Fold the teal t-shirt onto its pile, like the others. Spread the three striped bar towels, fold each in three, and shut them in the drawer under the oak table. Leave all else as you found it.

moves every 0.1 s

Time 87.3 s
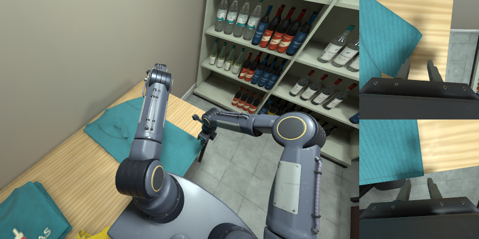C554 R533685345501600500562500578039e574578297 L459685439483598514563500578040e479592360 E534554

R482510502500495501500 L464509496497494496500
R486508501500496500500 L472507496498496497500
R490505500501497500500 L480505496498497498497
R496502499 L490502498499499499497
R499500499
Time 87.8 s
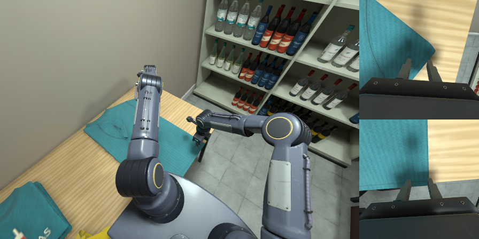C554 R528688346500600500558500582039e570582299 L447689438487599510558500581037e469598362 E534554

R500500499500500500500
hold
L500498498
hold
hold
hold
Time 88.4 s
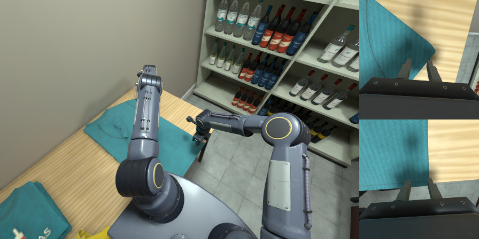C554 R528689346500600500558500582039e570582299 L447689438487599510558500581037e469598362 E534554

R501501499 L500501499
R501504499 L500504499
R501508499 L500507499
R501511499 L500509499
R501512499 L499510499
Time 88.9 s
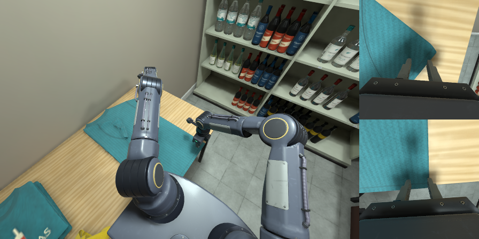C554 R528693346500600500558500581039e569584300 L447692438487599510558500581037e469600362 E534554

R500511500 L499510500
R500508500 L500508500
R500506499 L500506499
R501503499500500500497
R501502499500500500508
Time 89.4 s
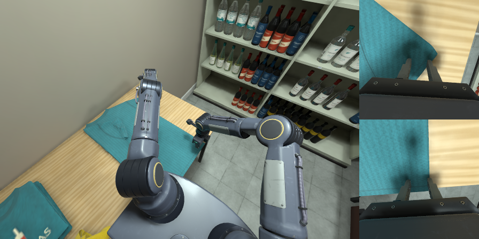C554 R528696347500600500558500582039e569587301 L447695439487599510558500581037e468604363 E534554

hold
hold
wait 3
R500502499501500500496 L500502498500499501497
hold
L500501498500500500500
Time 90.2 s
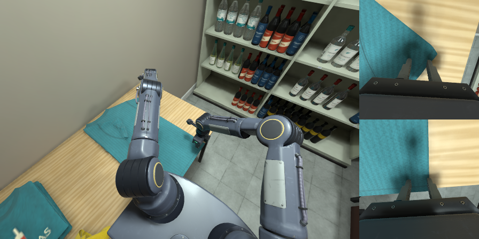C554 R528696347499600500558500581037e569587302 L447695439486599510558500582034e468605363 E534554

R500502499500500499500
hold
hold
R501502498501500500496 L500502497500500500496
R500502498 L499502497
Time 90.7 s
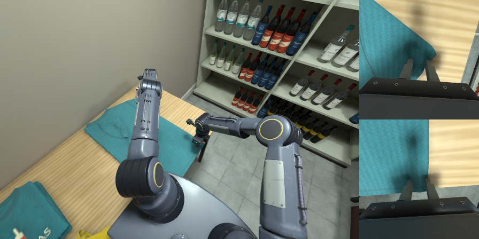C554 R528696347500600500558500581030e569587301 L447695439487599510558499582030e468604363 E534554

R500502497500500500495 L499501496500500501495
hold
R500502496500500499496 L499502496500500500496
R499502496 L499502495
R499502496500500500496 L498502495499500500495
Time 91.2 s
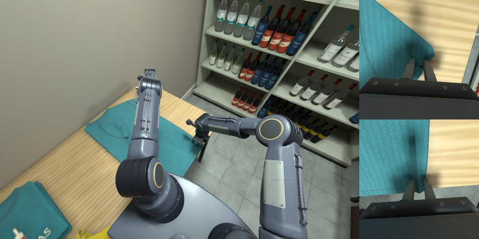C554 R527696346500600500558500581021e568587301 L446695439487599511558499582021e468603363 E534554

R499502496500500500500
R500502496500500500496 L499502496500500500496
R499502496 L498501495
R500502496500500500493 L498502495500500500493
R499502496500500500494 L499502495499500501494
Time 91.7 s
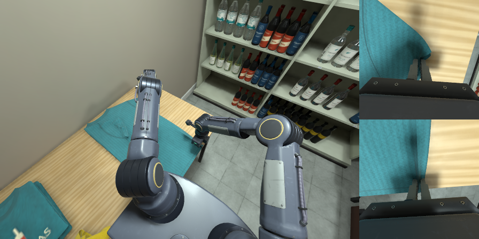C554 R527695345500600500558500582005e568586301 L446695438487599511558499582004e468602363 E534554

R499502496 L499502496499500501495
R499502495 L499502495
R498502495 L498502494
R498502494 L497502494
L498502495
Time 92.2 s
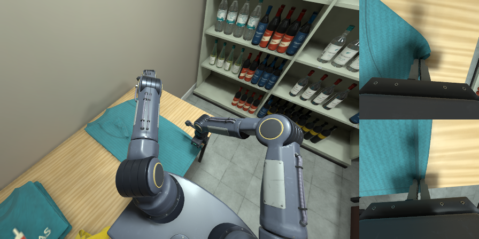C554 R526696344500600500558500582005e568586301 L445695437486599510558500581003e468601362 E534554

hold
hold
hold
R500500497e503503500 L499496496
R500497497e503501500 L499489495500500499500
R499492496e502497499 L498479495
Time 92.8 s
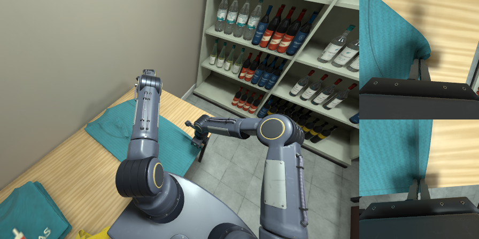C554 R526695343500600500558500581005e568585301 L445694435486599510558500581003e468598362 E534554

R499488496 L498472495
R498487496 L497468493501500499500
R498486496 L495467491
R497486495501500499500 L493466489501500498500
R497486493 L492468487501500498500
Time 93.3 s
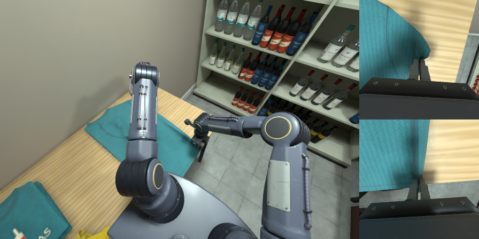C554 R525689342500600501558499582005e568581299 L442678432489599512558497581003e467583358 E534554

R496487492 L490470484502500497500
R496488492 L489471481502500497500
R495489491 L487472479502500497500
R494490490501500500500 L487475479502500497500
R494490490501500499500 L485477477503500496500
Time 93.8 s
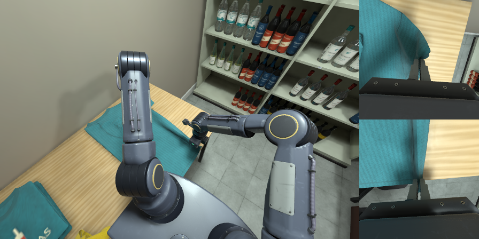C554 R522683338501600502558498581005e568575297 L437664424494599515558491581003e462566350 E534554

R494491490 L484479476503500496500
R493492489501500499500 L482481474503501496500
R493493488 L483484474503501496500
R493494488 L482486473503500496500
R493494488501500500500 L482488472503500495500
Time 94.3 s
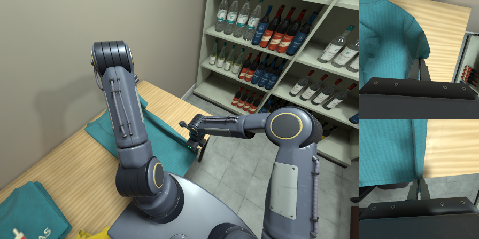C554 R519679333502600503558496582005e565570295 L428656411501598521558483580003e453554339 E534554

R493495488 L482490471503501495500
R492496487501500499500 L481493471504501495500
R492497488 L481496472504500495500
R492499487501500499500 L481499471503500495500
R493500488e494498499 L481501471503500495500
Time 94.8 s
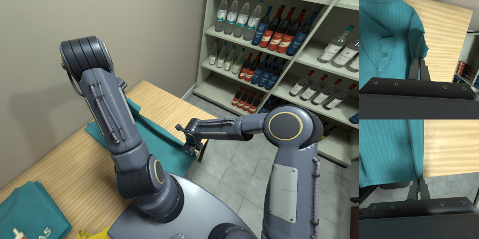C554 R515678328503600504558494581005e561566293 L418653397510596527556473578003e444547329 E534554

R492501487e494498499 L481503471503501495500
R492501488501500500500e493498499 L481505471504501496500
R492501488501500499500e490497499 L482507472504500496500
R493503488501500499500e490498500 L482511473503500496500
R493505488501500499500 L483514473503500495500
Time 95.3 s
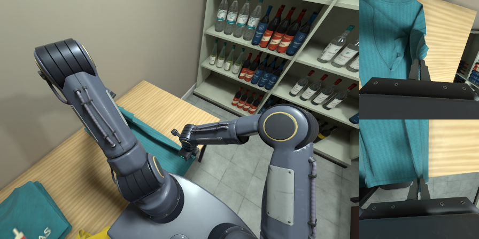C554 R511679322504600506558493581005e557564293 L408657383517593532555464576003e436547323 E534554

R493506489 L484517475503500496500
R494506489501500500500 L484519476503500496500
R495508490501500500500 L486522478503501496500
R495509490 L486524479503501497500
R494510492501500499500 L488527481502500497500
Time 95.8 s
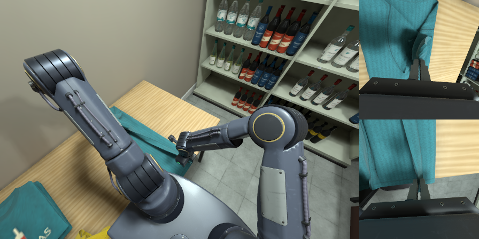C554 R508683317505600507558491581005e552565293 L401668372524590537553456573003e426553322 E534554

R495510492 L489528483502500497500
R497511494 L492530487
R498511495 L494530489502500499500
R499511496 L496529492
R499511496 L497527493501500499500
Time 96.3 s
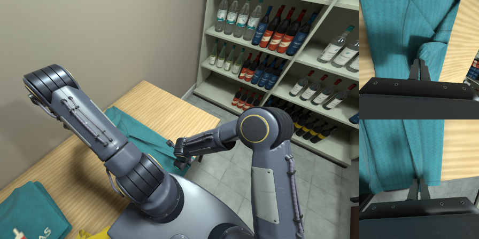C554 R506689315506600508558490581005e547567294 L397683366527588539551453572003e416564324 E534554

R499508498 L498522496
R500506499 L500516498e494515506
L500508498
hold
R500499499
